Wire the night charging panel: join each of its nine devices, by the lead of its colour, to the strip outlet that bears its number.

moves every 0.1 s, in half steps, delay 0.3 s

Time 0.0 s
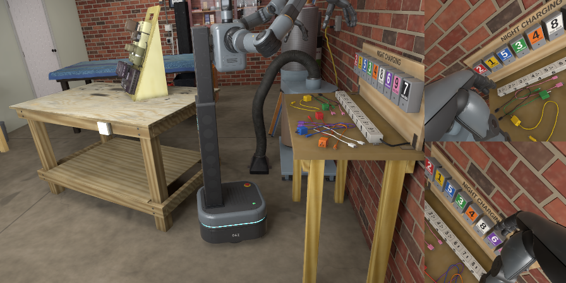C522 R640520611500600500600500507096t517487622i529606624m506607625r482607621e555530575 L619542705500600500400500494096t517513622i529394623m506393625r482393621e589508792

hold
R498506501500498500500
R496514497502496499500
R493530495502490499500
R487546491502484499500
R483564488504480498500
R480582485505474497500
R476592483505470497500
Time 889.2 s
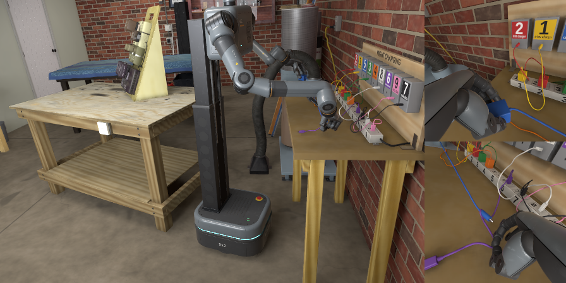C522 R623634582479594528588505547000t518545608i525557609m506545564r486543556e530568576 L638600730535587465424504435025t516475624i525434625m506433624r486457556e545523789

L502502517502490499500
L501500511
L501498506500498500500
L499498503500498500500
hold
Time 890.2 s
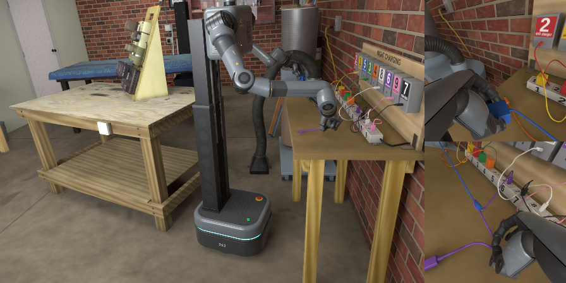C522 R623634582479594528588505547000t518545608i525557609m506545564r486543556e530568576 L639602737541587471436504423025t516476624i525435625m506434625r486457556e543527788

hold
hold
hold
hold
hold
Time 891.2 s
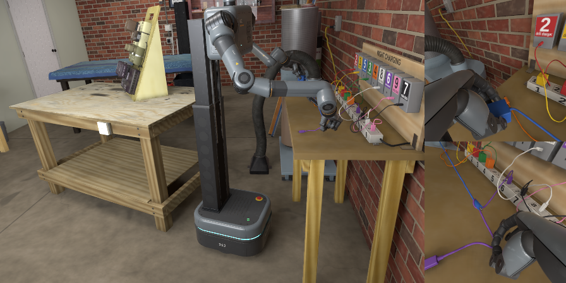C522 R623634582479594528588505547000t518545608i525557609m506545564r486543556e530568576 L639602737541587471436504423025t517475623i525434625m506434625r486457556e543527788

L496534487500494500500t504467488i499518494m500514494e511532490
L496542482500492500500e508546485
L495546480500492500500e507550481
L494548478500492500500e506550480
L494546478500494500500e502548477
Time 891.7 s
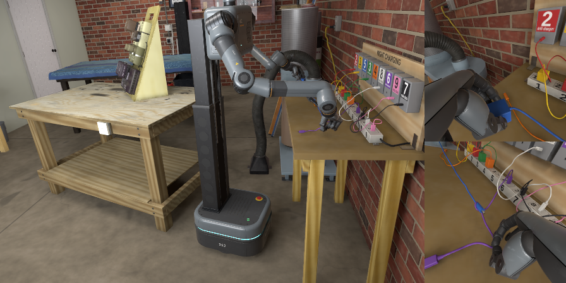C522 R623634581479594528588505547000t518545608i525557609m506545564r486543556e530568576 L638608735542587472439504421025t518475623i525433625m506434624r486457556e545533786

R500498500 L495544480500494500500e504544476
R501494502 L496538482500494500500
R501488502 L498530486500494500500
R499480503 L498520492
R500472504 L498512496
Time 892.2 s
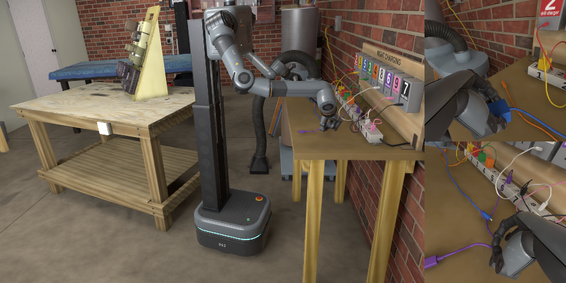C522 R623634581479594528588505547000t518545608i525557609m506545564r486543556e529568576 L637621729544587476445504417025t517475623i525433625m506433624r486457556e546546780

R500466504
R500464504
R501464506
R501464506
R500466504
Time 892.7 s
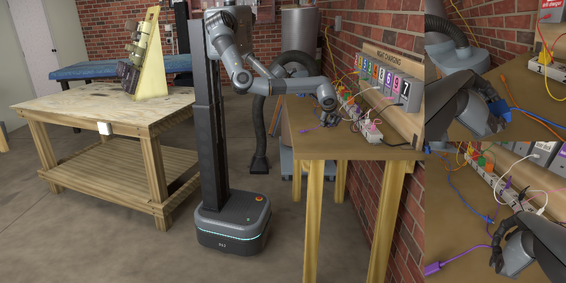C522 R623628582480594528588505547000t518545608i525557609m506545564r486543556e528568575 L637626727544587477447504415025t517475623i525433625m506433624r486457556e546551777

R502468504
R502476504
R501484502 L499500498
hold
hold
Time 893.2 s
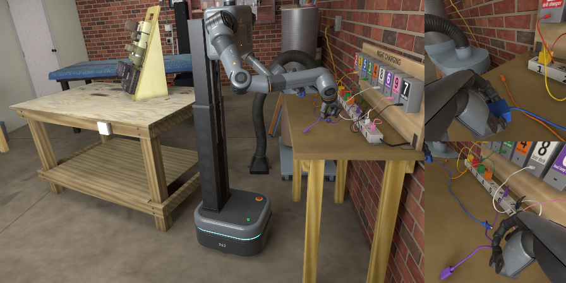C522 R624618584479594528588506547000t518545608i525557609m506545564r486543556e526567573 L637626727544587477447504415025t517475623i525433625m506433624r486457556e546551777

hold
L500500509
L502498517
L503498530
L505498542
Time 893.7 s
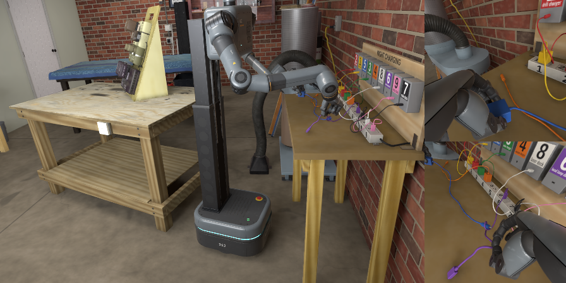C522 R624617584479594528588506547000t518545608i525557609m506545564r486543556e526567573 L637626727544587477447504415025t517475623i525433625m506433624r486457556e546551777

L504500549
L505500551e477486507
L505500551
L504498549500498500500
L506498548e482486504
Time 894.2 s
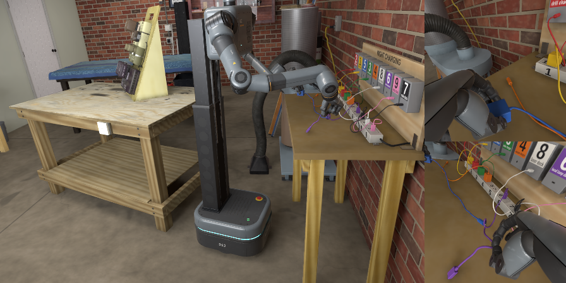C522 R624617584479594528588506547000t518545608i525557609m506545564r486543556e526567573 L638626736544587477447504415025t517475623i525433625m506433624r486457556e544546780

L504500545t503468488e474496497
L501500535e479498497
L502498521e490498498
L498498501500498500500e496502497
L495496480500496500500e497510495
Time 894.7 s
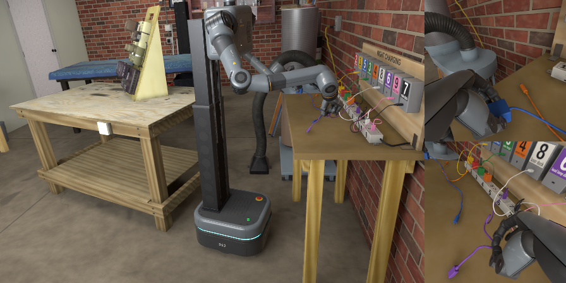C522 R624617584479594528588506547000t518545608i525557609m506545564r486543556e526567573 L639626749544587477448504415025t517475623i525433625m506433624r486457556e538543781

L489494459502492499500e498524487
L485490445502488499500e498534481
L480490436502486499500e497540475
L479490433502486499500e499544470
L481492434502486499500e501546466
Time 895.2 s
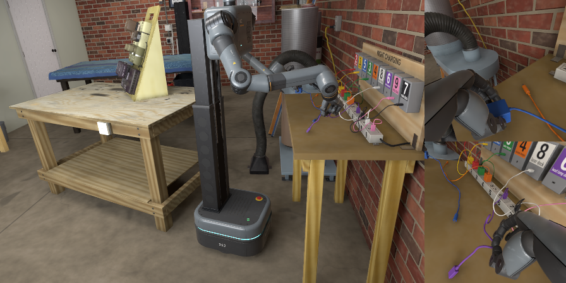C522 R624617584479594528588506547000t518545608i525557609m506545564r486543556e526567573 L638625747545587479451504413025t516475623i525433625m506433625r486457556e537545779

L484496434500486500500e503548461
L486508438500484500500e507552454
L487516442502484499500
L488524443502484499500
L490528447500482500500
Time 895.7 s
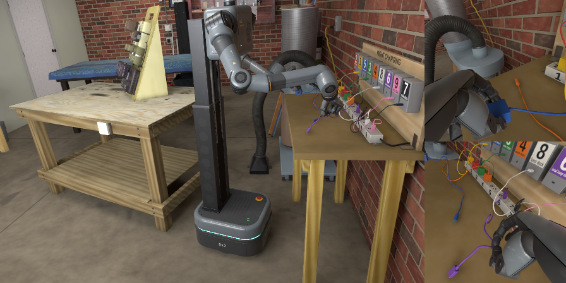C522 R624617584479594528588506547000t518545608i525557609m506545564r486543556e526567573 L633623730548587486463506407025t516475623i525433625m506433625r486457556e537558770

L492526455500486500500
L494524465500490500500
L496520482500494500500
L497516495
L500512500
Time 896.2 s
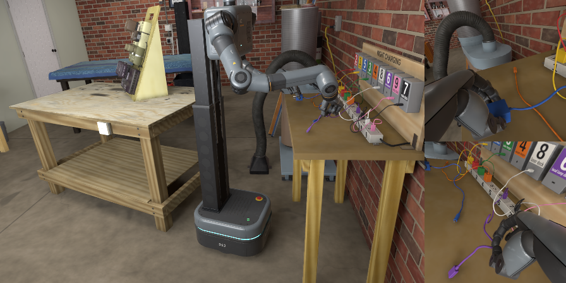C522 R624617584479594528588506547000t518545608i525557609m506545564r486543556e526567573 L630629715550586495478507403025t516475623i525433625m506433625r486457556e540572754

L501508502
Le506500504
hold
hold
hold
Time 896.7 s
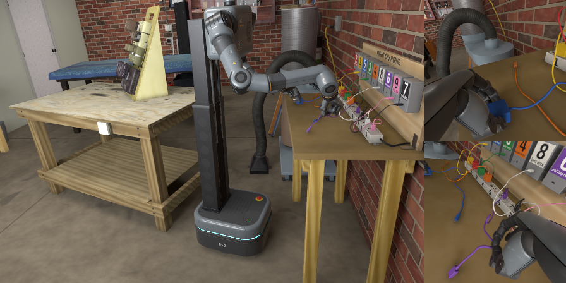C522 R624617584479594528588506547000t518545608i525557609m506545564r486543556e526567573 L630633714550587496480507402025t516475623i525433625m506433625r486457556e540573752

Lt502483496i499509498m500508497
Lt500501500i500501500m500501500
Li500499500m500499500
Lt500501500i500498500m500498500
Lt500501500i500497500m500498500
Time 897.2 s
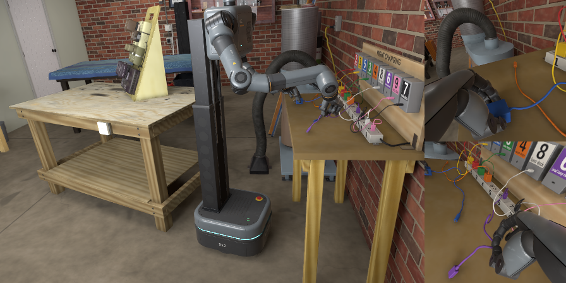C522 R624617584479594528588506547000t518545608i525557609m506545564r486543556e526567573 L630633714550587496480507402026t516476623i525433625m506433625r486457556e541573753

Lt500502500i500497500m500497500
Lt501507500i501492500m500492500r500501504
Lr500501505
Lt501504500r500501505
Lt500501500r500501506
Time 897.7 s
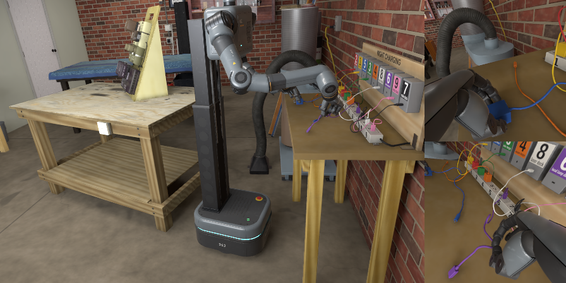C522 R624617584479594528588506547000t518545608i525557609m506545564r486543556e526567573 L630633714550587496480507402035t516480624i526428625m506428625r486458557e541573753

Lr500501505
Lr500501504
Lr500500502
hold
Lr500500501
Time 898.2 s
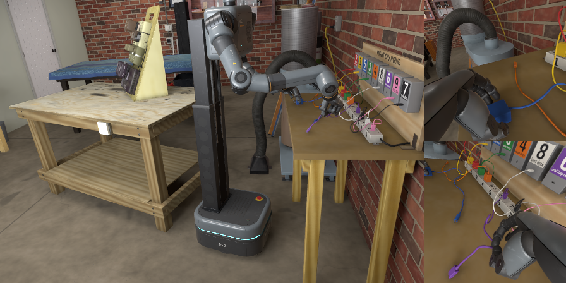C522 R624617584479594528588506547000t518545608i525557609m506545564r486543556e526567573 L630633714550587496480507402045t517484624i526423625m506423625r487460565e541573753

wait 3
R497506499500506500500 L500494500
R496516497500510500500 L500488500
R492530493500518500500 L498478501
R487540491500524500500 L500468500
R484548490500528500500 L500462500
R487548491500530500500 L500460500
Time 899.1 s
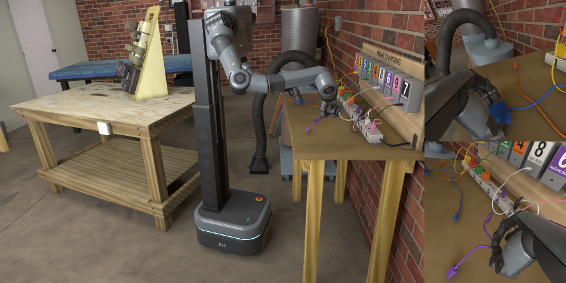C522 R623618583480594529590506543000t518545608i525557609m506545564r486543556e525568574 L630632714550587496480507402045t517484624i526423625m506423625r487460567e540573753

R489546492500526500500 L499462498e501496506
R490542494499520498500 L500466500e503496507
R494534496499514498500 L502476499e502498504
R496524497 L500484500e501498502
R499516498
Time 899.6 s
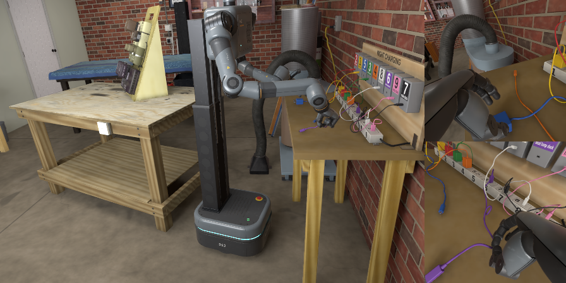C522 R620631581488594533598506518000t518545608i525557609m506545564r486543556e516573579 L630621714550587496480507402045t517484624i526423625m506423625r487460567e539572755

R500510500 L500498500
hold
hold
hold
Rt502513491i499486491m500500501r500500501
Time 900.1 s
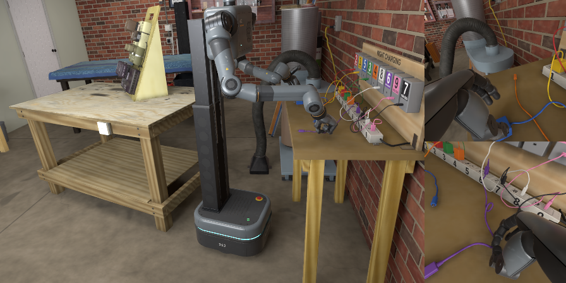C522 R620637580490594534599505514000t518545608i525557609m506545564r486543556e516574580 L630618714550587496480507402045t517484624i526423625m506423625r487460567e540571755

Rt500499497i500497496m500499505r500499504
Rt499483501i501510499m500498508r500497507
Rt499477501i501514500m500500506r500499506
Rt499477502i501515501m500501506r500500506
Rt500488501i501508501m500501504r500500504
Rt500496499i500502500
hold
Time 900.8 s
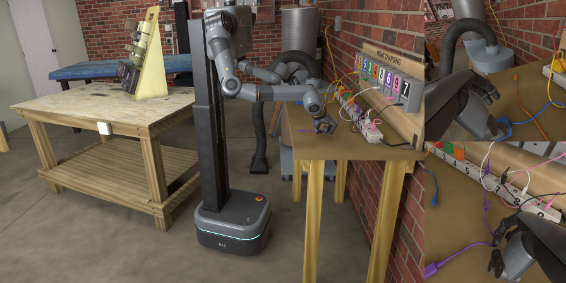C522 R620637580490594533599505514004t517533608i526564608m506543570r487540562e516574580 L630618714550587496480507402045t517484624i526423625m506423625r487460567e540571755

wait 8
R500498500
R500494500
R500486500
R500478500
R500468500
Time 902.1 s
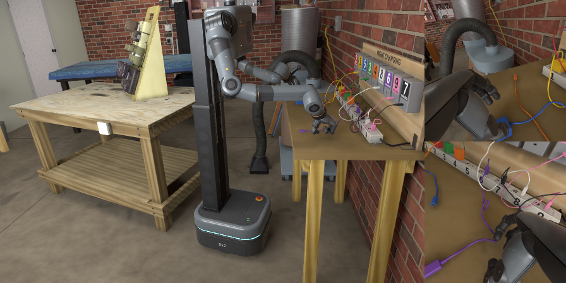C522 R620636580490594533599505514020t517521608i526571609m506544574r487540566e516574580 L630618714550587496480507402045t517484624i526423625m506423625r487460567e540571755

R498458501
R500452500
R500450500
R500454500
R500468500
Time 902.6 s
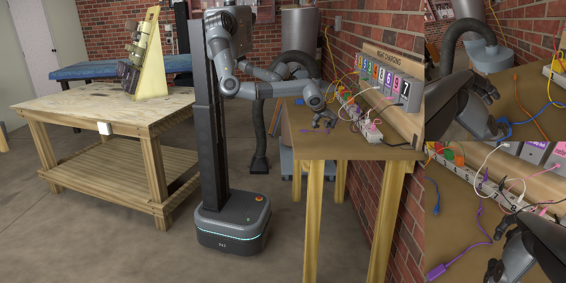C522 R620627580490594533599505514020t517521608i526571609m506544574r487540566e514573578 L630618714550587496480507402045t517484624i526423625m506423625r487460567e540571755

R500482500
hold
hold
hold
R499494498 L500496500501502502500
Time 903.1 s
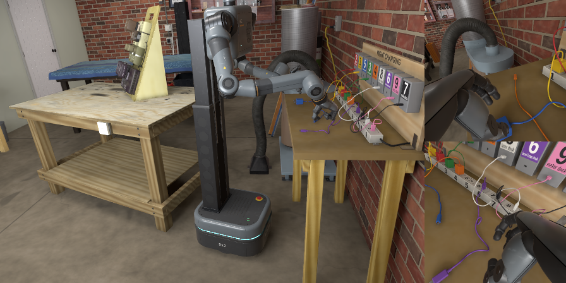C522 R619619580490594533599505514020t517521608i526571609m506544574r487540566e513572577 L630618714550587496480507402045t517484624i526423625m506423625r487460567e540571755

R496488495 L503492501502504508500
R485480487499500498500 L506490504502510519500
R474472479496498497500 L509488505501518526500
R463462469496496495500 L512486506501526535500
R452454461496494495500e455490486 L514486506503530543500e541492520
R442448453495494494500 L517488507501536548500
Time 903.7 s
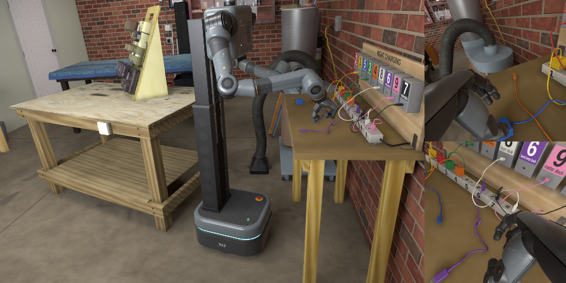C522 R618617579491594533599505514020t517521608i526571609m506544574r487540566e512572576 L630617714544590495476506403045t517484624i526423625m506423625r487460567e541571756

R436446446494494492500 L519492507499540549500
R433446444494492492500 L519494507498542547500
R433446444497492493500 L519496507495544545500
R435446443497494493500 L517496507492546544500
R435446445495494494500 L517496507490548543500e552480515
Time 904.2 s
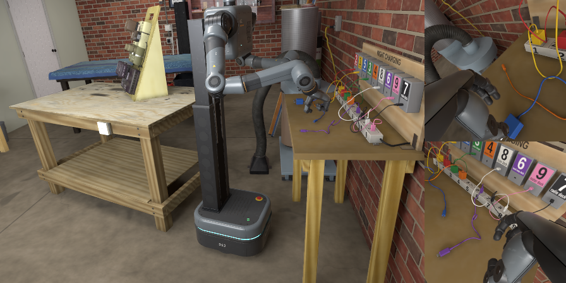C522 R605604567495596527598500518020t517521608i526571609m506544574r487540566e498569572 L633614715503599488447492415045t517484624i526423625m506423625r487460567e551569760

R434448445495494494500 L517498507488548539500
R434448445495492494500 L516498506485548538500
R433446444494492492500e466482499 L515498504482550536500
R435446443494494492500 L515496504481550534500
R436450446495494494500 L513498505477550531500
